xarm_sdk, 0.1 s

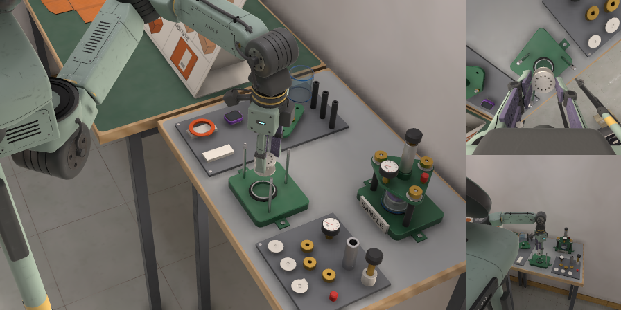R 592 -161 113, 0 1 -100, -77 -64 -1, 42. Base. Camera 64 -927 1005, 37 62 -69, 86 -50 1
arm.set_servo_cartesian([592.0, -160.8, 113.2, -179.7, 0.2, -50.5])
arm.set_gripper_position(295)
base.move(0.0, 0.0, 0.0)

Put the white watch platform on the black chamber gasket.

arm.set_servo_cartesian([591.5, -161.6, 74.2, -180.0, -0.1, -50.5])
arm.set_gripper_position(281)
